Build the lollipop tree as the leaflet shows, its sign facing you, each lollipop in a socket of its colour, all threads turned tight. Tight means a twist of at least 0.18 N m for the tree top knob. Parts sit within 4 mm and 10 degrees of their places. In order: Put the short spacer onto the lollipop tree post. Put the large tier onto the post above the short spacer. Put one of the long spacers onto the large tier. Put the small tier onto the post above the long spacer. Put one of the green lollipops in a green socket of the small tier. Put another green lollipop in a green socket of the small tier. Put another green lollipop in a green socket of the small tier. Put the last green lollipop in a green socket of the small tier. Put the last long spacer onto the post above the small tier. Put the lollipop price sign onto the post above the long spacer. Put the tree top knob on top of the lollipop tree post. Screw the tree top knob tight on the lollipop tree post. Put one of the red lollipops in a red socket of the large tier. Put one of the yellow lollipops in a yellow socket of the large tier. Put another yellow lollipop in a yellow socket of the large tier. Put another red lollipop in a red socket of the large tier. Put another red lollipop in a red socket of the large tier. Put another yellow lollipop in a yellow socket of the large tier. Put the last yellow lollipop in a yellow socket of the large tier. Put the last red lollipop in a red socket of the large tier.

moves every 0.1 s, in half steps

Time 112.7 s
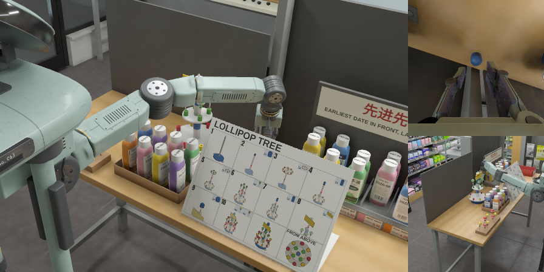C534 R563721580504594534401499516044e472662538

R498500501
hold
R500502500
R501512502
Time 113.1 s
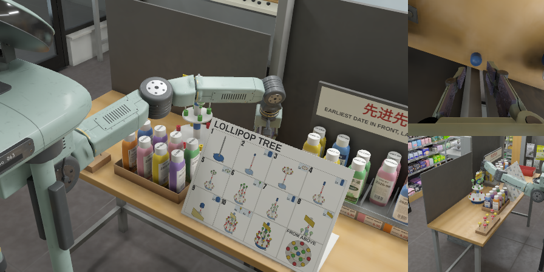C534 R563722580505594534401500516044e472662539

R499524503499500498500
R498530501
R498532501
R500532500
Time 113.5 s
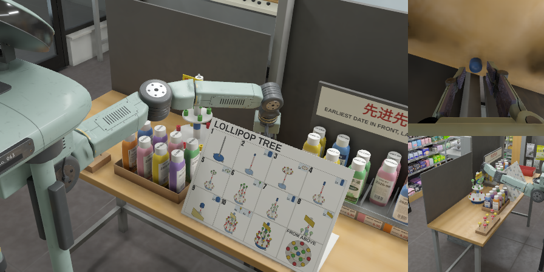C534 R562728580506594534401500515044e471665540

R500528500500500500473
hold
hold
hold
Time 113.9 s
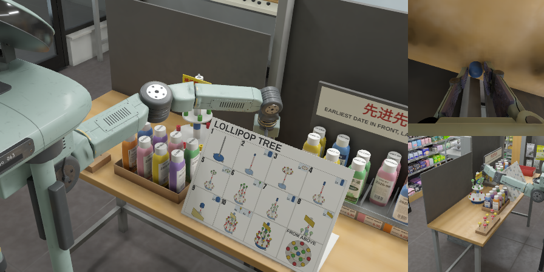C534 R562731580506594534401500515029e471666540

hold
hold
hold
hold
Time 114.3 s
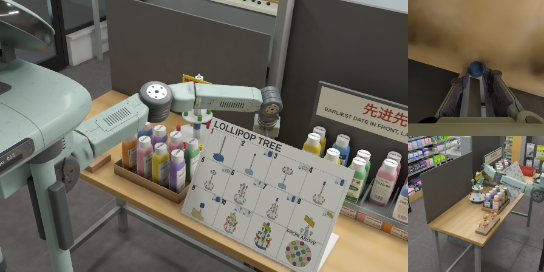C534 R562731580506594534401500515028e471666540

R500486500
R497472499500496500500
R488468496499482498500
R479472491497468497500
